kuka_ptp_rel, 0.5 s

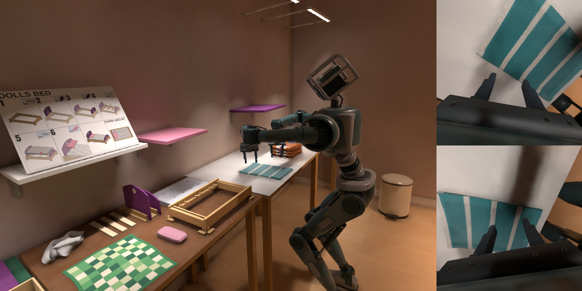R joints 88 26 -91 111 -91 86 -30, 377 -37 875, -2 6 -100, -91 -42 0, 55. L joints 92 39 -96 98 95 -80 -7, 475 137 876, -1 -12 -99, -91 -41 6, 55. Torso joints 323. Base. Camera -277 1404 1362, 60 -76 -25, -79 -61 -7

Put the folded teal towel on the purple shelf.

R: PTP_REL {A1 -2.71, A2 1.72, A3 -0.29, A4 -6.39, A5 -2.39, A6 -3.25, A7 10.83}
L: PTP_REL {A1 -2.08, A2 -0.47, A3 -0.59, A4 7.20, A5 -3.70, A6 1.17, A7 -10.57}
